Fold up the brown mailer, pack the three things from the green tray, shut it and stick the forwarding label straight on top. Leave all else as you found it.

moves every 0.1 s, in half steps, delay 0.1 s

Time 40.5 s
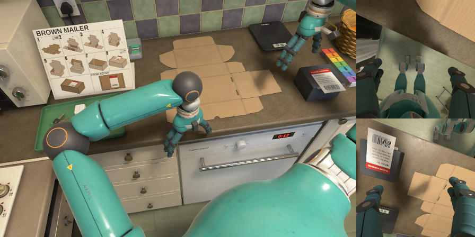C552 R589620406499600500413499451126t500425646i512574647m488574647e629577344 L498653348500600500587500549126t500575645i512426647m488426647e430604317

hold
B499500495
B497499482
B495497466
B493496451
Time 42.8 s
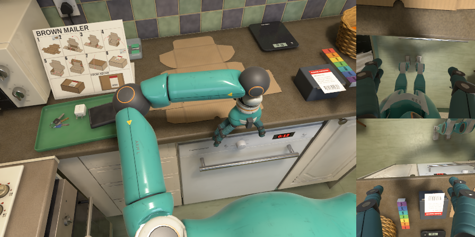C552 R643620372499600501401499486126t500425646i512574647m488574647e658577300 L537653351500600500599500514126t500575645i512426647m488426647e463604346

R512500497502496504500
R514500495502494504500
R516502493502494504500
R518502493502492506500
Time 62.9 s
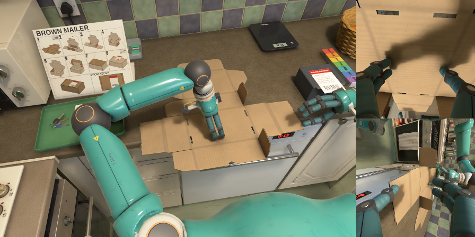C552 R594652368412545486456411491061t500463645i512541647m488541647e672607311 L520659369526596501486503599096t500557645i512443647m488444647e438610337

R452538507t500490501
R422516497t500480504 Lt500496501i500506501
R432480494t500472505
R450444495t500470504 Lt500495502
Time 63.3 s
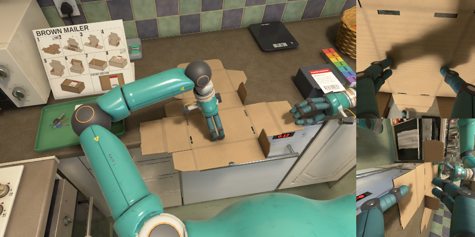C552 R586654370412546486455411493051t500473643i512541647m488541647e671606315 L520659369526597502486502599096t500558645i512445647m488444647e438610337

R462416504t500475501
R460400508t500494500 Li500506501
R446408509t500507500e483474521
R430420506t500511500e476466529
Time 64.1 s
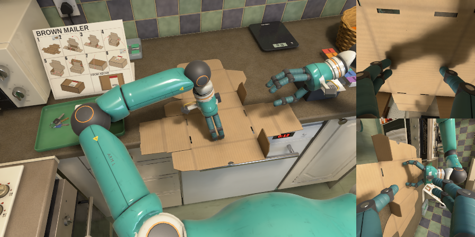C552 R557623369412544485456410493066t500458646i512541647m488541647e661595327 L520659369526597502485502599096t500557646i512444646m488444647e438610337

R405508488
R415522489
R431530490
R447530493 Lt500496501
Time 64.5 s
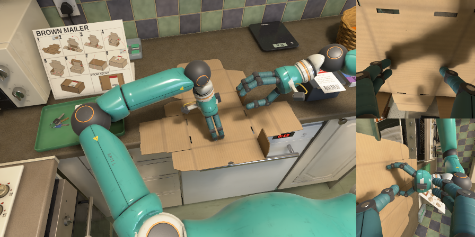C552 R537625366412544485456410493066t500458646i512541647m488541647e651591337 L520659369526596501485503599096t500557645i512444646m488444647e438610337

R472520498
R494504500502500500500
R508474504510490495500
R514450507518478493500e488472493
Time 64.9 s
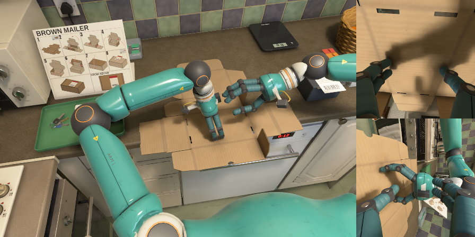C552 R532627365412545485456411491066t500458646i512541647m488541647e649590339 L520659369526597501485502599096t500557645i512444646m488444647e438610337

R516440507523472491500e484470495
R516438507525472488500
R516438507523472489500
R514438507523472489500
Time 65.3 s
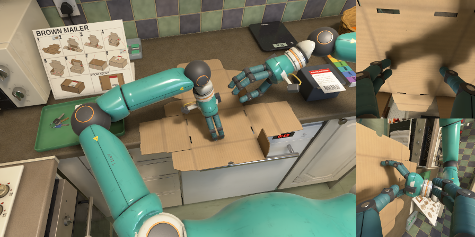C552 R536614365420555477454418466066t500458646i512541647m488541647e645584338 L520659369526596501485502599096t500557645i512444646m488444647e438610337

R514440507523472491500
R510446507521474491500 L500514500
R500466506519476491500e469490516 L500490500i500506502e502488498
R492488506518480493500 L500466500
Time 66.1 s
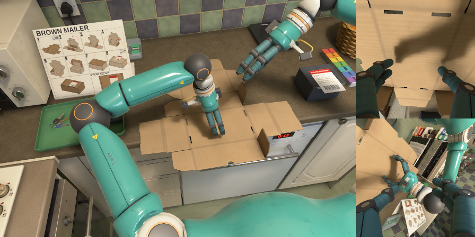C552 R538601367434569471460435436066t500458646i512541647m488541647e635579342 L520653369526597501486503599093t500555646i512446647m488444647e438607336

hold
hold
R500502498
hold
hold
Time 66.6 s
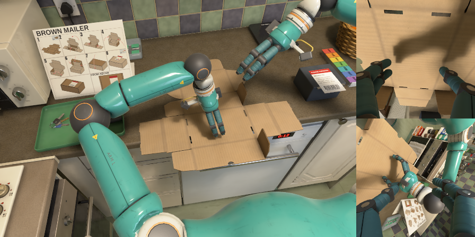C552 R538601367434569471460434436066t500458646i512541647m488541647e635579342 L520653369526597501486503599095t500557645i512444647m488444647e438607336

hold
R488510503506494498500t500492500i500509500m500509500 L490484499494490494500t500490500i500508500m500508500
R476520505512488495500t500485500i500515500m500515500 L482468497487482489500t500487500i500512500m500512500
R470524506514484495500 L476462497485478485500i500512500m500512500
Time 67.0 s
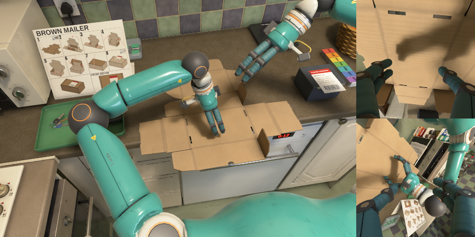C552 R535603367436571471462438431080t500451646i512548647m488548647e633579343 L518650369530595498479508597081t500549645i512450647m488450647e436606334

R470524506512484495500 L478464497483478485500t500494500i500505500m500505500
R472524506514484493500 L480466499483478487500t500497500i500505500m500505500
R474528506516484493500 L478466501485478487500t500505501i500503500m500503500
R476536503518482493500i500501500m500501500 L474468502485478487500t500494500i500512499m500512499
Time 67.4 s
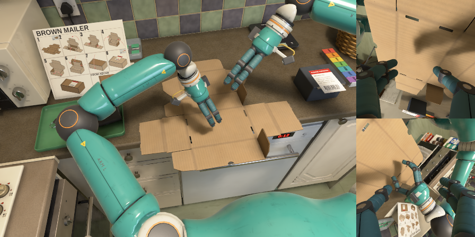C552 R529608368444577471468448421095t500443646i512555647m488555647e625578347 L514642368541591493464523591070t500545646i512458647m488458647e431606330

R476544503520478493500 L474472502483478487500t500498500i500501500m500501500
R478552503521474491500 L472476504483480485500t500488498i500507499m500507499
R480558503523474491500 L470480508485478485500t500500499i500496500m500496500
R482560501523474491500 L469486512485478487500t500502500
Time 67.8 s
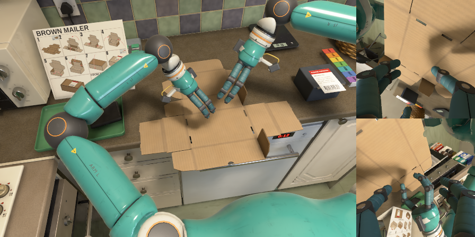C552 R524620369454585475481463409096t500443646i512556647m488556647e618579351 L508636369552585490453538580057t500538645i512464646m488464646e425607325

R482562499523472489500 L465490514485478487500
R482562501523472489500e466498508 L463494518485478487500
R480560501523474491500 L461496518485480487500
R482558499523474491500 L461498518485480487500
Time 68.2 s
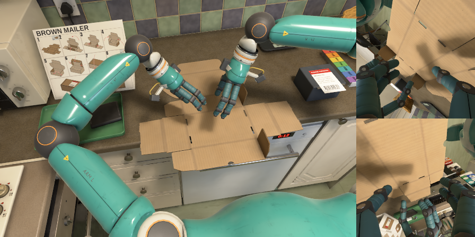C552 R520634370466593483499481402096t500443646i512556647m488556647e610580353 L500634373562578490446552566065t500542645i512459646m488459646e421609321

R484562499523474491500 L461498520485478487500
R486562501520478493500 L461498520485478487500
R488564501514484495500 L461500518483478485500
R494564498508490496500 L461500520483478485500
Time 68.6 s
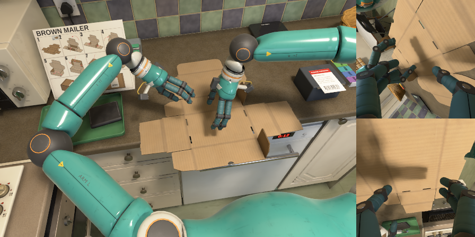C552 R517648370474596491515495401096t500443646i512556647m488556647e604582356 L491633377572569492442565550065t500542645i512459646m488459646e417611317

R498560498 L461498520485478487500
R500546500 L461498518485478487500
R502530500 L463500518485478487500
R502522500 L465502518485478487500
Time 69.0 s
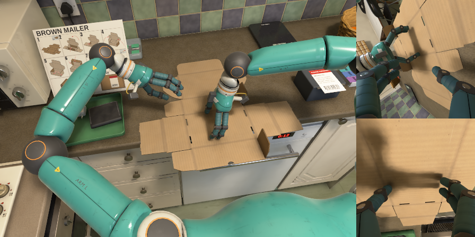C552 R517658370475597492517497402096t500443646i512556647m488556647e603586358 L483633382579561498443576531065t500542645i512459646m488459646e414613314

R500520500502500500500 L467504518485478487500
R502518498506500502500 L471512518485478487500
R502516496512500501500e501480488 L477522515485478487500
R502516494518500501500e499476486 L485528513485478487500
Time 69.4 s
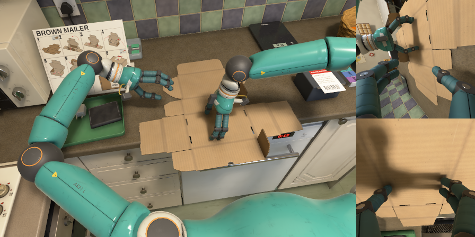C552 R517658370474596498517503401096t500443646i512557646m488556647e604583356 L477635386585552505447584513065t500542645i512459646m488459646e412616310

R502516492520500501500e499480488 L491534511485480487500
R502516494520500503500e499480486 L494538508485482487500
R502516494520500503500i500500502e497478484 L496542508487484489500e491512485
R502518494520500503500e495478484 L496542506492488492500
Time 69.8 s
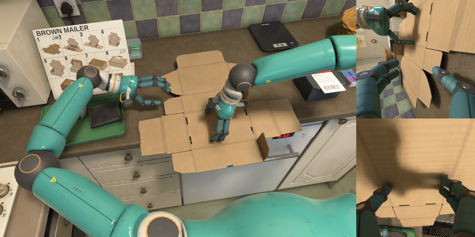C552 R517657369472595512517517403097t500442645i512555646m488556647e604578353 L476643387588545512455589496065t500542645i512459646m488459646e410619307

R502518496518500503500t500501500 L498538504496494496500
R502518498512500501500 L498526502
R500520502i500502502 L500510502500498500500
hold
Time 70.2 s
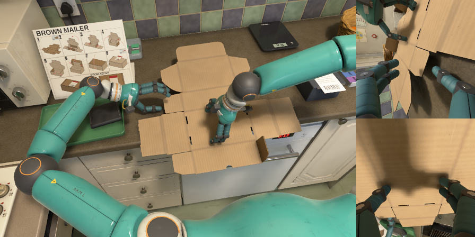C552 R517657368471593520517526405097t500441645i512554646m488556647e604575350 L476648388589544514457590493065t500542645i512459646m488459646e409621307

Rt500503501i500503502
Ri500503501
Rt500504501i500504501
Ri500504500 L496500504
L496500506
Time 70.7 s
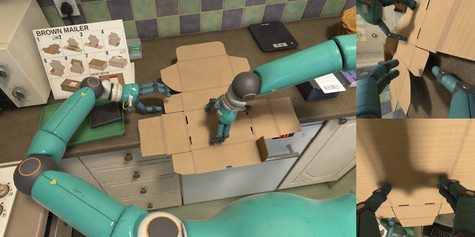C552 R517657368471594520517526405097t500442645i512555647m488556647e604575350 L475648388589544514457590493065t500542645i512459646m488459646e409621306

Rt500504500i500505500
hold
Rt500504500
Rt500504501
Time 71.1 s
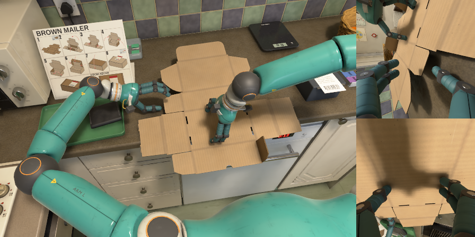C552 R517657368471593520517526405096t500442645i512555647m488556647e604575350 L475648388589544514457590493065t500542645i512459646m488459646e409621307

L508502504
Ri500505500 L522502505
Rt500505501 L533500508
L537500510
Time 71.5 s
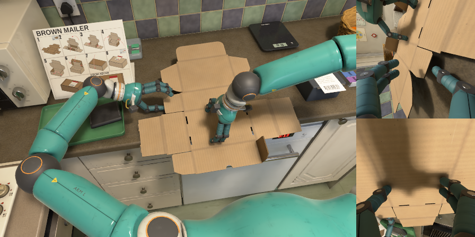C552 R517657368471593520516526405096t500442645i512556647m488556647e604575350 L480648389589544514457590493065t500542645i512459646m488459646e410621308

R500522502496500500500 L528500506
R500522504488500499500 L514500503
R500524506484500497500 L506498502498500500500
R500524506482500497500i500505500 L504496502
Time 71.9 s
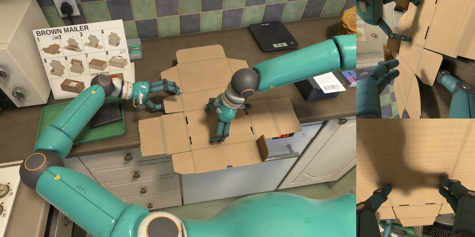C552 R517657369472595513517518403096t500443645i512556646m488556647e604578352 L484648390589544514457590492066t500542645i512459646m488459646e411621310

R500524506482500497500 L504496502498500502500
R500524506482500497500 L504496502
R500522504482500495500 L504496500
R500522502482500495500i500503501 L504498500498498502500t500498500
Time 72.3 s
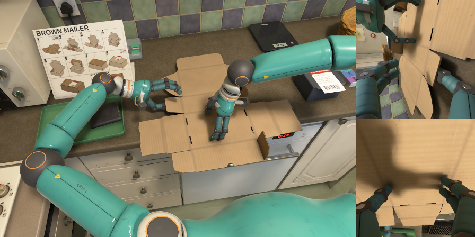C552 R517658370474597499517504402095t500444646i512558646m488556647e603583356 L485647390588545514456589492067t500544645i512459646m488459646e411621310

R500522502484500497500t500502501 L520486505494496504500
Ri500502501 L549466511484492507500
Rt500501501i500500501 L571468516479490511500t500497500
Ri500497500 L581490521477488515500
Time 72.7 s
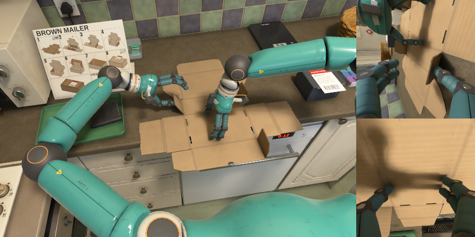C552 R517658370475597494517498401096t500445646i512560647m488556647e603585357 L494642391585551513451585481067t500543645i512459646m488459646e415616315

R502520498t500501500i500496500 L575514522481488515500t500497500
Ri500499500 L561532516485490513500t500497500
Rt500505500i500496501m500496500 L541542510491494513500
Rt500508501i500493502m500493501 L528540506495498510500
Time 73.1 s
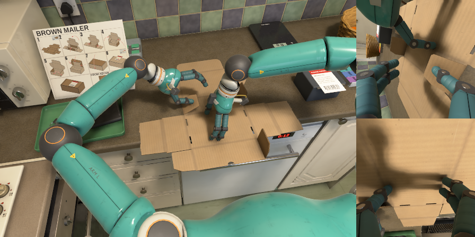C552 R517658370474597494517499401096t500444645i512560646m488555647e603585357 L508648395578562512444576467064t500540645i512459646m488459646e423613324

L516528503498498506500
Rt500506501i500494501m500498500 L504514504t500501500
Rt500504501i500495501m500501500 L484490499504502496500
Rt500503501i500496501m500503500 L455458493507506486500t500505501
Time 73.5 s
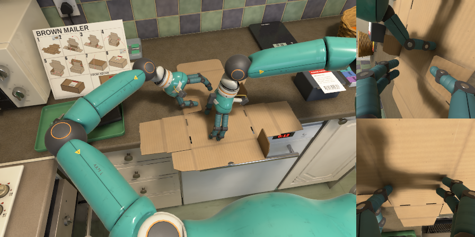C552 R517658370474596494517498401094t500444645i512560646m488550647e603585357 L509650395576563512443575467062t500539645i512459646m488459646e423613325

Rt500502501m500503500 L431446482511506483500t500504500
Rt500501500i500497500m500503499 L418466467509506489500t500503500
L429486444508506492500t500501500
Rt500501500 L451500419508504494500e451490411
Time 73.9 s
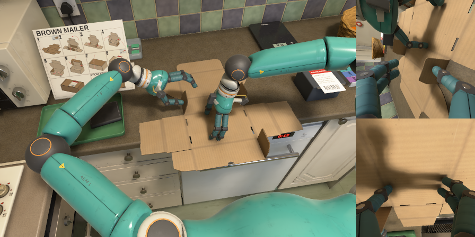C552 R517658370474596494517498401095t500444645i512560646m488553647e603585357 L493641387582555513449582475066t500543645i512459646m488459646e413614312

Rt500500501i500498501m500502500 L468506400508504494500
L474506395508506494500
L474508395508506494500
L472508397508506494500
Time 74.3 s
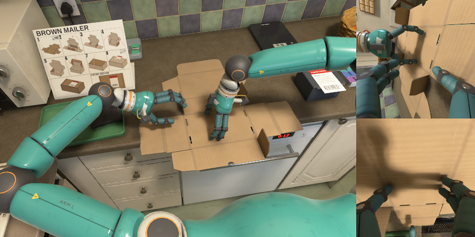C552 R517658370474596494517499401097t500444645i512559646m488555647e603585357 L487643363585550515452586483066t500543646i512459646m488459646e404610288

L474512401508506496500
L479522409508506496500
Rt500501500i500498501m500499500 L487544423508506494500
L499568446506506494500
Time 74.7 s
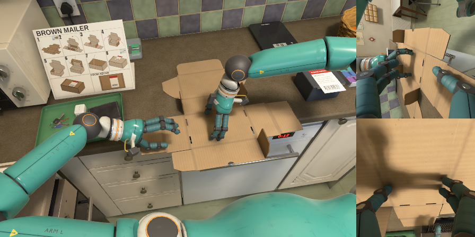C552 R517658370474596494517499401097t500444645i512559646m488555647e603585357 L483648343588546515455589490066t500542646i512459646m488459646e404604267

Ri500497501 L518566471504504496500
L540540494
L546502503
Ri500497501 L534460506500502502500
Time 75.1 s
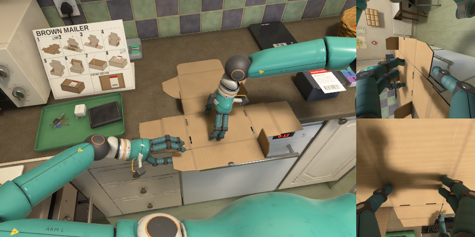C552 R517658370474596494517498401096t500444645i512560646m488555647e603585357 L490656339589544514457590493066t500543646i512459646m488459646e404606270

L530436506504502506500
L542430505511506509500t500499500
L560446504515510513500
L576472503515510517500
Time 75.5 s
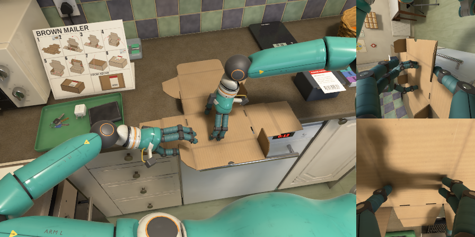C552 R517658370475597494517498401096t500444645i512559646m488555647e603585357 L499643340586549514450587501067t500544646i512459646m488459646e404605274

L582500503515512521500t500497499e505512588
L580526505513512521500e512514601
Ri500498501 L565542508509508517500t500497500e520512593
L541548510503504514500
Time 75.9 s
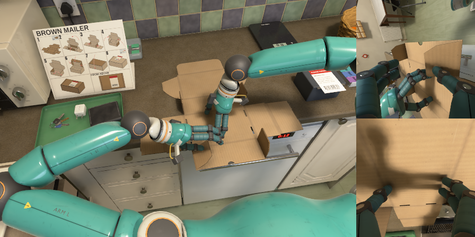C552 R517658370474596494517498401096t500444645i512559646m488555647e603585357 L516647341578561512438577514065t500541645i512459646m488459646e407608294

L520536507501500510500
L508518504
Ri500497501 Lt500503500
Lt500504501
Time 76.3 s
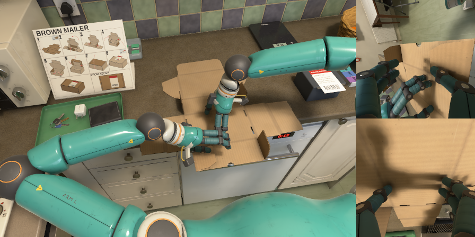C552 R517658370475597494517498401096t500444645i512559646m488555647e603585357 L519652341575565512434574514061t500538645i512459646m488459646e408609300

Lt500505501
Lt500506501
Lt500507501
L484486499498500492500t500507501
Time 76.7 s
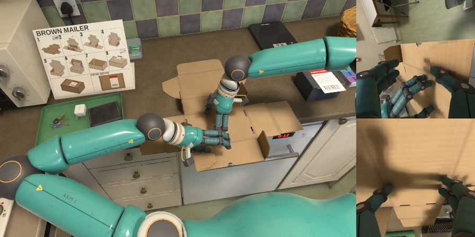C552 R517658370475597494517498401096t500444645i512559646m488555647e603585357 L519652341575565512434574514062t500538645i512459646m488459646e408609300

L456454495495496482500t500508501
L431448492491492477500
L419470491484488475500
Rt500502501 L429508486482488475500t500498499
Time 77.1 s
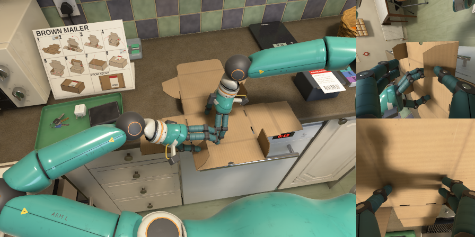C552 R517658370475596494517498401096t500444645i512559646m488555647e603585357 L506643339583554513446584505069t500546646i512459646m488459646e404606280

L456550475482488475500t500497499
L486570475487492483500t500497499
L509566489494496492500t500498500
L528546502
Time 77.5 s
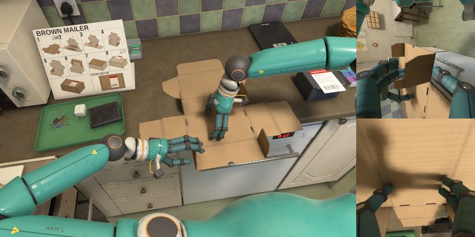C552 R517658370474596494517498401096t500444645i512559646m488555647e603585357 L502655335589543514457590493066t500543645i512459646m488459646e403607273

L543520509
L539490508
Rm500499500 L518462503
L502452504
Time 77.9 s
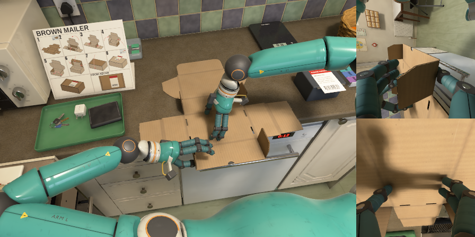C552 R517658370474596494517498401096t500444645i512560646m488555647e603585357 L509654336589544514457590493068t500544646i512459646m488459646e403609279

Ri500496501 L499452510
L497458516t500494500
Ri500497501 L497466520t500492500
Rt500501500 L495472524t500490499
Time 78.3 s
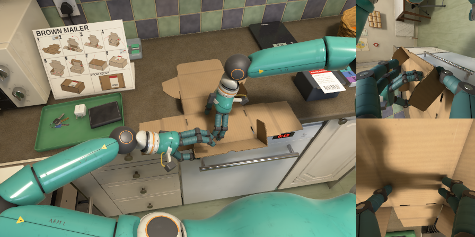C552 R517658370475597493517498401096t500444645i512559646m488554647e603585357 L508645338589543514457590493072t500548646i512459646m488459646e403608279

Ri500498501m500501500 L495476524t500489499
L496482526t500489499
Rt500501501 L496488526t500490500
L496492526
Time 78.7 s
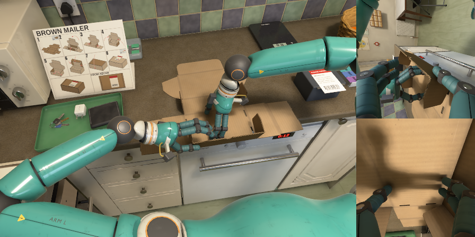C552 R517658370475596494517498401096t500443645i512559646m488555647e603585357 L508641343589543514457590493065t500541645i512459646m488459646e404608282

Rt500500501 L495492524
L497494520
Rt500502500 Lt500498500
Ri500498500m500499500
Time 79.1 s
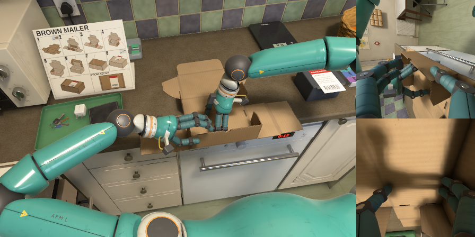C552 R517658370474596494517498401097t500443645i512559646m488555647e603585357 L507640346589543514457590493062t500538645i512459646m488459646e404609284

Ri500497501 Lt500499500
Rt500502501 Lt500500501
Ri500498501 Lt500501500
Rt500501501m500501500 Lt500501500
Rt500511501i500492501m500493500 L488506495504504504500t500509500i500493500m500493500
Rt500523500i500483502m500484500 L471514476508512508500t500519500i500485501m500485501
Rt500535497i500473501m500475499 L458514468513518511500t500522499i500486500m500486500
